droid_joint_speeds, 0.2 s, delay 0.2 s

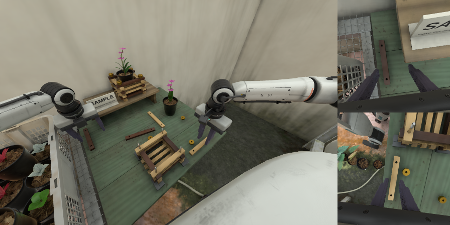R joints 100 77 -109 128 -95 81 -51, 338 -321 854, 0 1 -100, 98 20 0, 32. L joints 88 22 -96 70 80 -78 -117, 610 144 856, 20 5 -98, 22 -98 0, 89. Torso joints 330. Base. Camera 144 -38 1304, 65 -33 -68, -45 -89 0

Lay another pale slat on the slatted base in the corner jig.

[0.00, -0.13, -0.30, -0.09, -0.18, -0.22, 0.07, 0.75, 0.00, 0.00, 0.00, 0.00, 0.00, 0.00, 0.00, 0.31, -0.001, 0.000, 0.000, 0.00]
